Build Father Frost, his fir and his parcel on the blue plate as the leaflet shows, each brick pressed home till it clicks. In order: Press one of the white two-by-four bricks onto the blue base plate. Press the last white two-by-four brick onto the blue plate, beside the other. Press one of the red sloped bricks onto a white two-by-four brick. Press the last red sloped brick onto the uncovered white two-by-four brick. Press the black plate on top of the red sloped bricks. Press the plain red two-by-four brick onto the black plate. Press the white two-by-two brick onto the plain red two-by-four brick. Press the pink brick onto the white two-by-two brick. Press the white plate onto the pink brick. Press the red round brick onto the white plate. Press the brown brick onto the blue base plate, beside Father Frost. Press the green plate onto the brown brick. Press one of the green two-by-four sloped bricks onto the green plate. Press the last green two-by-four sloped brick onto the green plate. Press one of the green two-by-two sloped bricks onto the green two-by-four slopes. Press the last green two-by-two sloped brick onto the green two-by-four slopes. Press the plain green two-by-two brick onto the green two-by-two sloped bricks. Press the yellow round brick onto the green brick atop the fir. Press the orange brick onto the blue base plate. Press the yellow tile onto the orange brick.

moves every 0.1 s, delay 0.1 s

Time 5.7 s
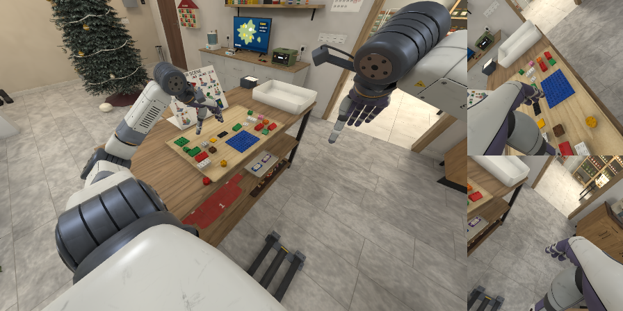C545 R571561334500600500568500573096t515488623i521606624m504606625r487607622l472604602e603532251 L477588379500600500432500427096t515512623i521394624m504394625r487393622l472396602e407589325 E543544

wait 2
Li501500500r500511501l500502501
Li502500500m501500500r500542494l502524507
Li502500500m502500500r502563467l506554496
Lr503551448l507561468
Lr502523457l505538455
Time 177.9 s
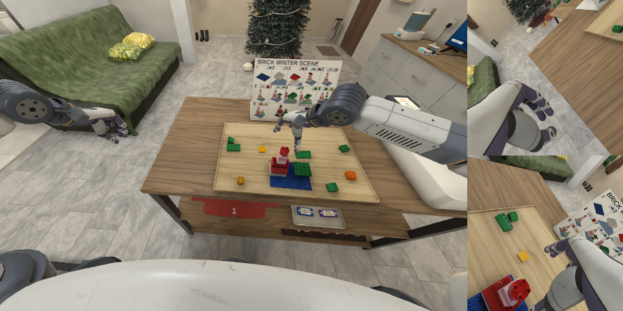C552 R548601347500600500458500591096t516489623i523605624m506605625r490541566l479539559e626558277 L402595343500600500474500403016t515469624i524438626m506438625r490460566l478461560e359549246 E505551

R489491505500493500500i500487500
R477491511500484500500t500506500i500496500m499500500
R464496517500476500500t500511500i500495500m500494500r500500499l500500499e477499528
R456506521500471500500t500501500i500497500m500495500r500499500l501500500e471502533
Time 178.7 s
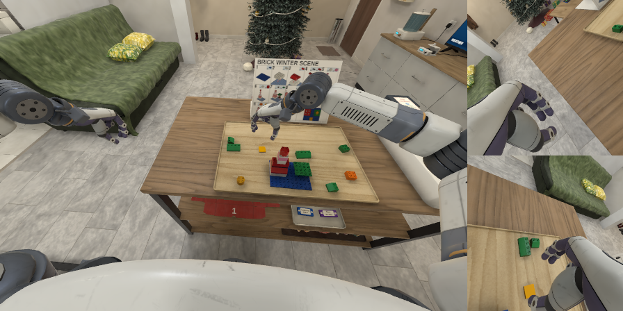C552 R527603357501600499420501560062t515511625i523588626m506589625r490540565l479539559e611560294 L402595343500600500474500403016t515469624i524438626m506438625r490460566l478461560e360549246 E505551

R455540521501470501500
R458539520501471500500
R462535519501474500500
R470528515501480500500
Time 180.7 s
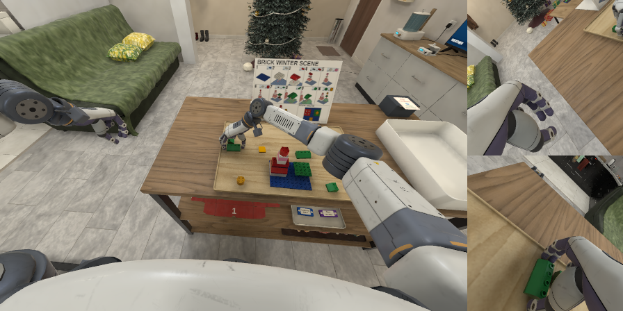C552 R500636370500600500400500503070t515505625i524589626m506590625r490540566l479539560e573579308 L402595343500600500474500403016t515469624i524438626m506438625r490460566l478461560e359549246 E505551

R500502501
Rt500504500i500496500m500495500
Rt500504500i500496500m500495500
Ri500496500m500499500
Rt500499500i499500500m500501500
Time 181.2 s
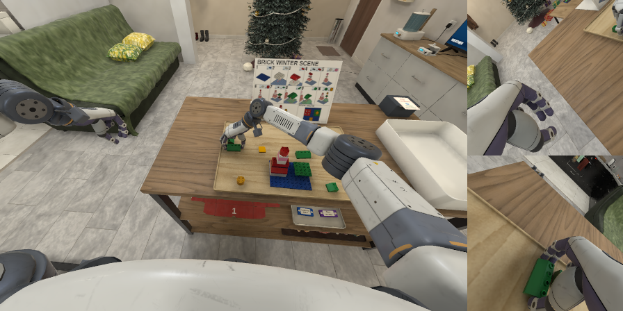C552 R500636370500600500400500504061t515508625i524585626m506584625r490540566l479539560e573579308 L402595343500600500474500403016t515469624i524438626m506438625r490460566l478461560e359549246 E505551

R500496500t501515499i499493500m500493499r500500498l500500499
R500492500t502533494i499485498m500484496r500500497l500500497
R500484500t503545488i498478497m500478494l501500497
R500480500r500500497
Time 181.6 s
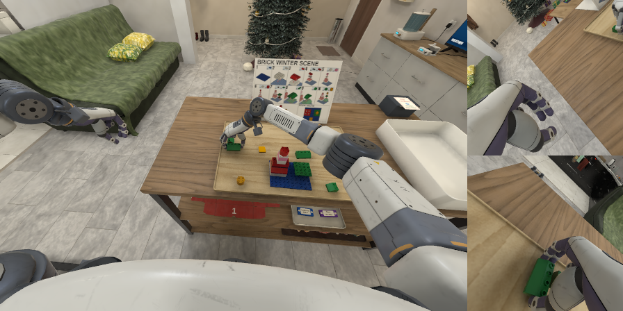C552 R500635370500600500400500503058t515511624i524583625m506583625r490540564l478539558e573578308 L402595343500600500474500403016t515469624i524438626m506438625r490460566l478461560e359549245 E505551

R500484500t504545487i498476496m499476494r500500497l501501498
Rl501500498
Rr500500497l500500498
Rl500500498
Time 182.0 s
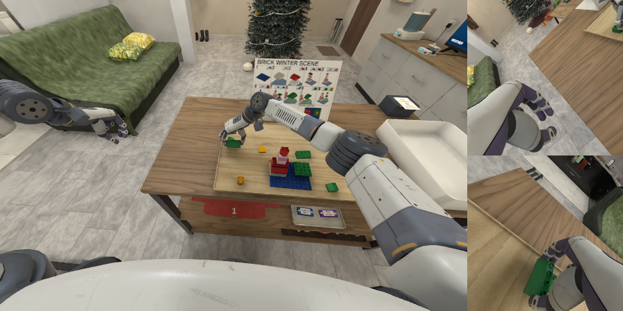C552 R500630370500600500400500504057t515511625i524583625m506583625r490540561l479540555e574576309 L402595343500600500474500403016t515469624i524438626m506438625r490460566l478461560e359549246 E505551

hold
R501496500r500501497l500501498
R503491501500501500500
R512487503500506500500
R525488506500513500500r500501499l500501499
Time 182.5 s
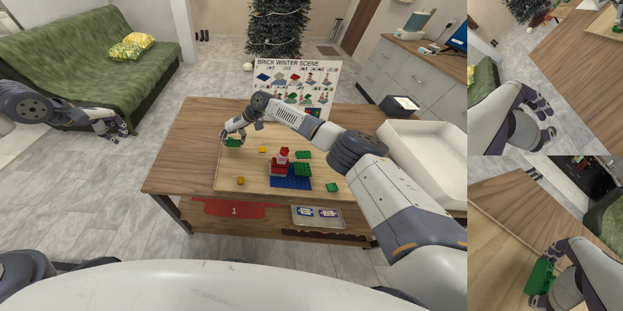C552 R501628370500600500400500504057t515511625i524583625m506583625r490541558l479541552e575575309 L402595343500600500474500403016t515469624i524438626m506438625r490460566l478461560e360549245 E505551

R541490508500520500500e540492490
R552492508500526500500e550491483
R557493505500530500500r499501499e554488479
R556493500500532500500
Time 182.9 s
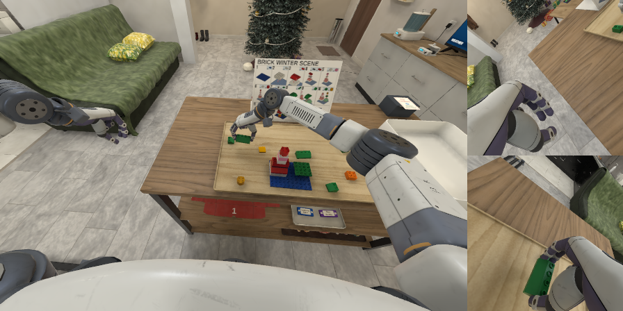C552 R514624373500600500404500527057t515511625i524583625m506583625r490542557l478542552e588572305 L402595343500600500474500403016t515469624i524438626m506438625r490460566l478461560e360549245 E505551

R554493494500533500500
R551493489500533500500
R548493483500532500500
R546493478500532500500
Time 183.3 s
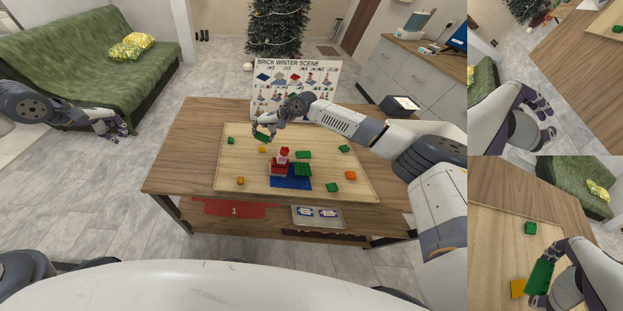C552 R535622371500600500424500565057t515511625i524583625m506583625r490542556l478542551e608568295 L402595343500600500474500403016t515469624i524438626m506438625r490460566l478461560e359549245 E505551

R543494472499533500500
R540494467499533500500
R536495462500532500500
R534498457500532500500
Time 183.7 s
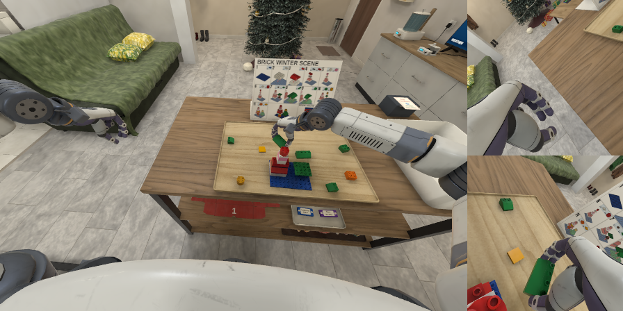C552 R552619361500600500457500590057t515511625i524583625m506583625r490542556l478542551e622565282 L402595343500600500474500403016t515469624i524438626m506438625r490460566l478461560e359549245 E505551

R530505455499530500500e522499466
R524514456499527500500e516501472
R518520462499522500500
R512519473500515500500
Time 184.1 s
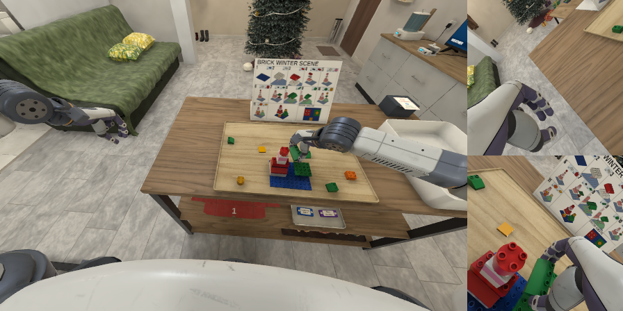C552 R563619347500600500491500600057t515511625i524583625m506583625r490542556l478542551e631565269 L402595343500600500474500403016t515469624i524438626m506438625r490460566l478461560e359549246 E505551

R507513484499509500500
hold
hold
hold
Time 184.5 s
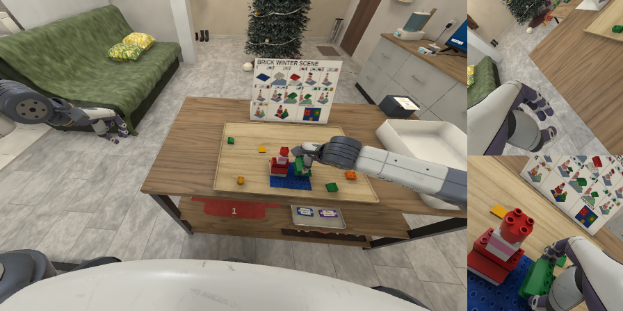C552 R567626337500600500510500599057t515511625i524583625m506583625r490542556l478542551e633567264 L402595343500600500474500403016t515469624i524438626m506438625r490460566l478461560e359549246 E505551

R497505499
R496509497
R498509499
R502504502
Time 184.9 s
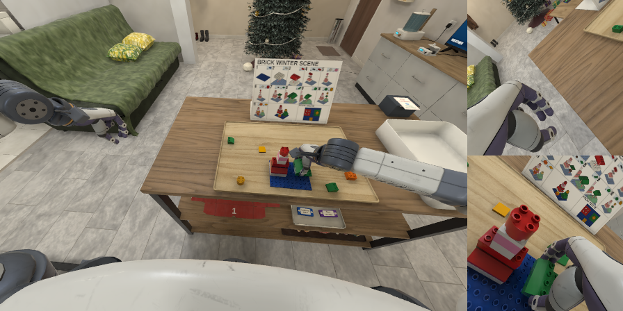C552 R566628336500600500510500599057t515511625i524583625m506583625r490542556l478542551e632567265 L402595343500600500474500403016t515469624i524438626m506438625r490460566l478461560e359549246 E505551

R503503503
R503503503
R499503501
R497502499
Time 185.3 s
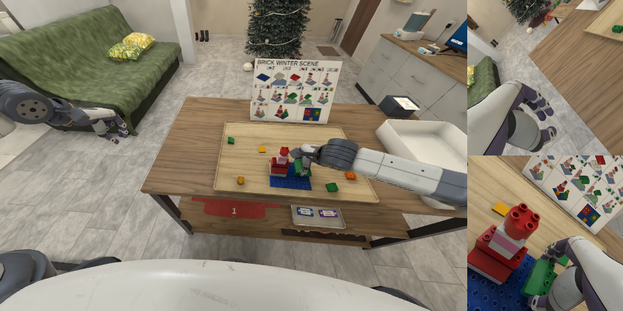C552 R567628337500600500510500599057t515510625i524583625m506582625r490542556l478542551e632568265 L402595343500600500474500403016t515469624i524438626m506438625r490460566l478461560e360549246 E505551

R498502497
R500502496
R501502499500500500500
R502502502
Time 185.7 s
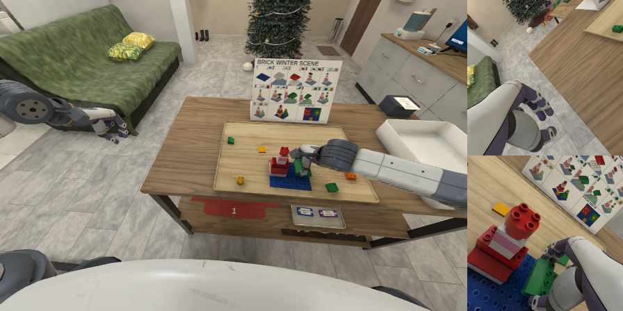C552 R566628336500600500510500599057t515511625i524583625m506583625r490542556l478542551e632568264 L402595343500600500474500403016t515469624i524438626m506438625r490460566l478461560e359549245 E505551

R501503502
R500504501
R500507500
R500512500
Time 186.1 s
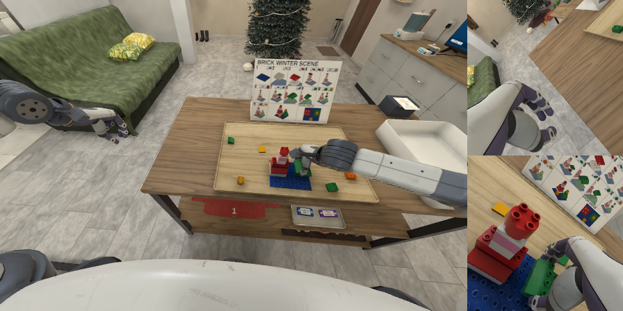C552 R567628337500600500510500599057t515511625i524583625m506583625r490542556l478542551e632568265 L402595343500600500474500403016t515469624i524438626m506438625r490460566l478461560e360549246 E505551

R500515500
R500517500
R500516500
R500514500
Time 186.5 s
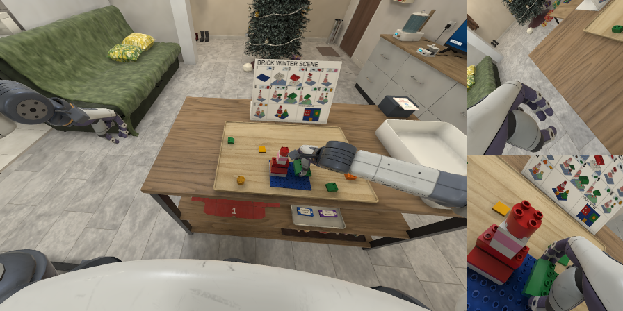C552 R567629338500600501511499599057t515510624i523582625m506582625r490542556l478542551e632569265 L403595343500600500474501403016t515469624i524438626m506438625r490460566l478461560e360549246 E505551

R501510500
R501506500
R500505500
hold
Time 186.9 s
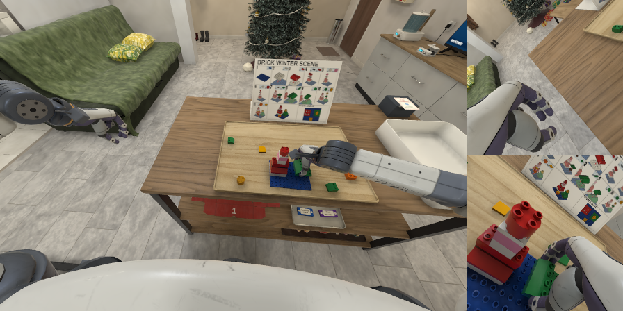C552 R567629337500600500511500599057t515510624i523582625m506582625r490542556l478542551e632569265 L402595343500600500474500403016t515469624i524438626m506438625r490460566l478461560e360549246 E505551

hold
R500503500t503536492i499483497m500483496
R500500500t501512499i500494500m500494499
Rt500499500i500501500m500501500
R500500500t500497500i500503500m500503500
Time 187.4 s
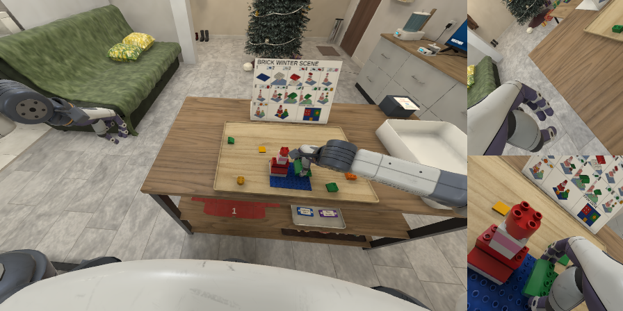C552 R566629337500600500511500599059t515509624i524583625m506583625r490542556l478542551e632569265 L402595343500600500474500403016t515469624i524438626m506438625r490460566l478461560e359549245 E505551

Rt500496500i500505500m500505500
R500498500t500492499i500509500m500509500r500500503l500499502
R500493500t500495500i500506500m500506500r500499504l501497503
R501487501500502500500t500499500i500501500m500501500r500500505l501498505
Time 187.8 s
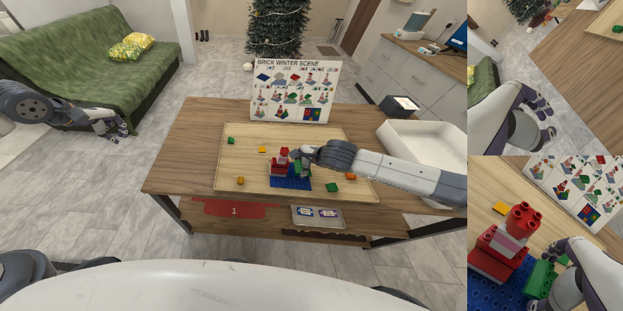C552 R566628337500600500510500599073t515502624i524590625m506590625r490542558l478541553e632569265 L402595343500600500474500403016t515469624i524438626m506438625r490460566l478461560e359549246 E505551

R502482503500506500500r500500504e499492505
R503481506500511500500t500503500r500500503e497491510
R505486511500519500500r500500502l500500502
R508494515500526500500r500500502
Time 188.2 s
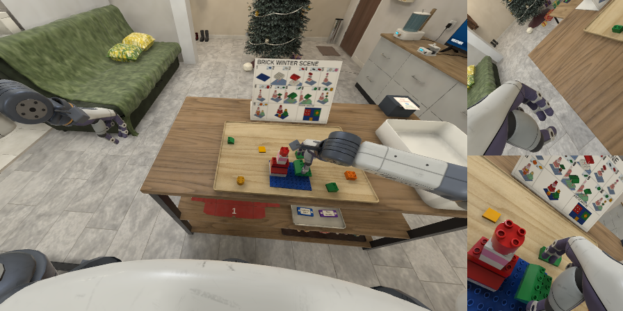C552 R567622338500600500520500598071t515503624i524590625m506590625r490542563l479539557e632566266 L402595343500600500474500403016t515469624i524438626m506438625r490460566l478461560e359549246 E505551

R510498517500531500500l500500502
R510500518500532500500
R510501518500533500500r500499501
R510502518500533499500
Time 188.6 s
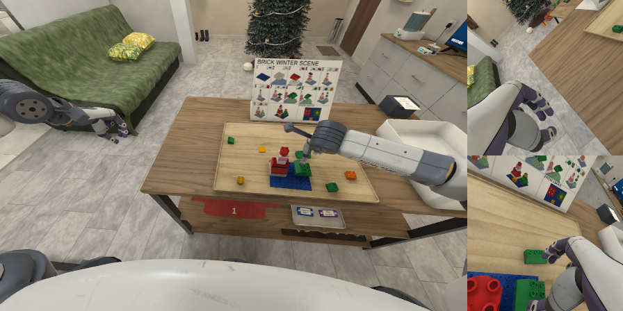C552 R571621344499600500557500582070t515504624i524590625m506590625r490542564l478539559e626568275 L402594343500600500474500403016t515469624i524438626m506438625r490460566l478461560e359549246 E505551

R510502517500532499500r500499501e478505526
R510503518500532499500r500499501e477505525
R510503518500532500500e477505523
R510505518500532500500e476506522
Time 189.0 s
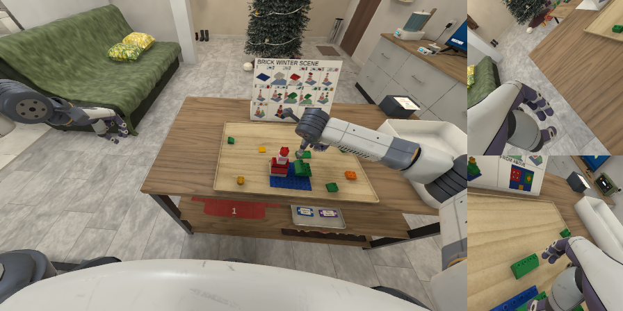C552 R575622351500600500586500551070t515504624i524590625m506590625r490540566l478539559e619570284 L402595343500600500474500403016t515469624i524438626m506438625r490460566l478461560e360549246 E505551

R509508516500531500500e478500521
R508510515500528499500e479493521
R507510512500522499500e483491517
R505510509500515500500e488491512
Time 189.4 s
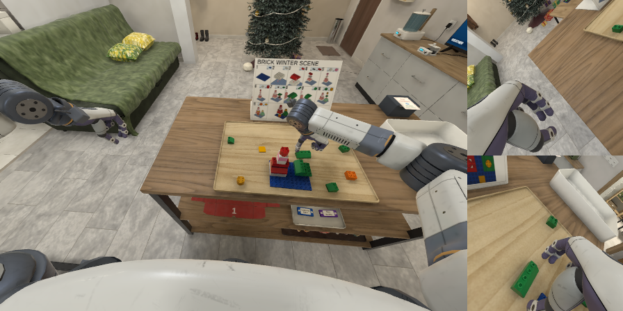C552 R578624357500600500599500517070t515504624i524590625m506589625r490540566l478539559e610571292 L402595343500600500474500403016t515469624i524438626m506438625r490460566l478461560e359549245 E505551

R503507504500508500500e494494506
hold
hold
R500500500500500500500
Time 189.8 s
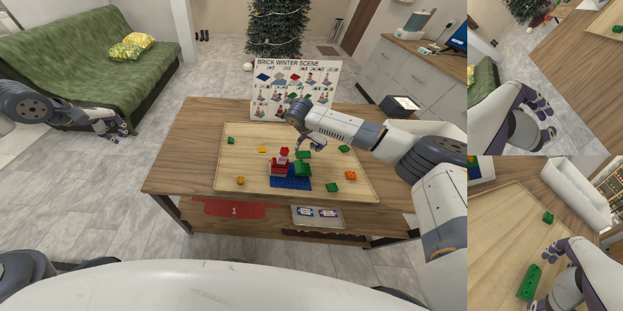C552 R579627359500600500600500503070t515504624i524590625m506589625r490540566l478539559e607568296 L402595343500600500474500403016t515469624i524438626m506438625r490460566l478461560e359549246 E505551

hold
R500506500
R499516500
R499523500
R499523500
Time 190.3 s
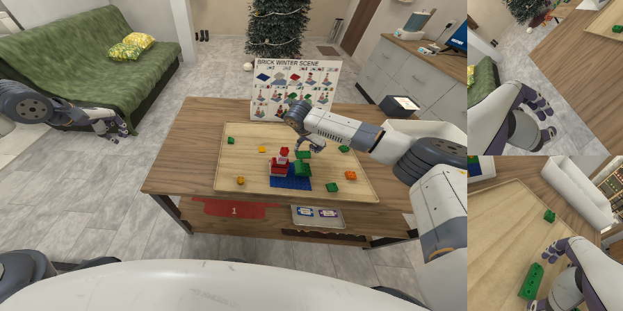C552 R579630359500600500600500503070t515504624i524590625m506589625r490540566l478539559e606569296 L402595343500600500474500403016t515469624i524438626m506438625r490460566l478461560e359549246 E505551

R500517500
R500508500
hold
hold
